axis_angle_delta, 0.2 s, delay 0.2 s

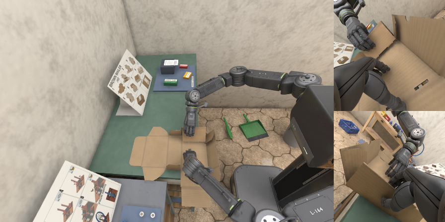R 570 -120 50, 6 17 -98, 4 98 17, 28, tips 13 25 103, 17 64 105, 4 66 105, -11 71 102, -23 66 92. L 568 50 13, 4 0 -100, -8 100 0, 78, tips 14 5 104, 18 -84 106, 3 -87 104, -11 -86 103, -24 -85 87. Base. Camera 577 416 844, 14 -65 -75, -99 -11 -10

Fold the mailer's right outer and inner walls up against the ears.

right position: 0.0 0.4 0.2; rotation: 0.62 -0.32 -0.71 0.7; gripper: 2.7; thumb: 0.0 0.0 -0.1; index: 0.0 0.1 0.0; middle: 0.0 -0.1 0.0; ring: 0.0 -0.1 0.0; little: 0.0 0.0 0.0
left position: 0.1 0.2 -0.9; rotation: 0.89 0.46 -0.01 0.9; thumb: -0.1 0.0 0.0; index: 0.0 0.0 0.0; middle: 0.0 0.1 0.1; ring: 0.0 0.0 0.0; little: 0.0 0.0 0.0
base: 0.0 0.0 0.0
